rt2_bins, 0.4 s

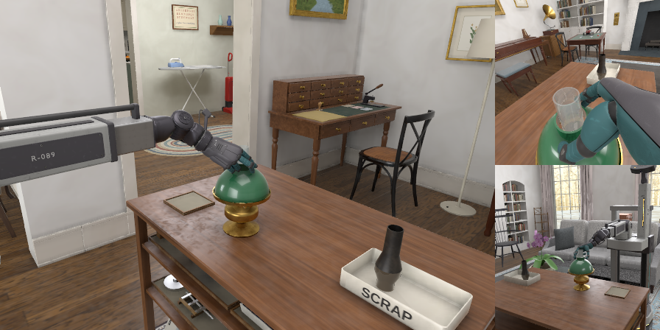R 789 9 1009, 67 19 -72, 27 -96 0, 72, tips 15 3 122, 24 90 123, 6 91 123, -8 30 73, -18 31 64. Base. Camera 161 -825 1384, 58 74 -34, 79 -61 2

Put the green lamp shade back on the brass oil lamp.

0 120 125 139 128 128 128 19 128 121 128 128 135 127 128 135 128 127 129 131 127 128 129 128 128 128
